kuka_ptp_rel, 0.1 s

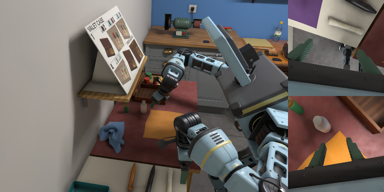R joints 131 38 -97 116 -109 98 -66, 523 -202 69, 34 -29 -90, -62 -79 2, 50. L joints 136 69 -86 123 102 -101 56, 417 322 130, -1 1 -100, 0 -100 -1, 110. Torso joints 308. Base. Camera 536 939 818, 4 -85 -52, -100 -6 2

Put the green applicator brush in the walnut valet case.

R: PTP_REL {A1 -0.61, A2 -3.91, A3 -0.19, A4 -4.95, A5 -0.62, A6 0.39, A7 1.44}
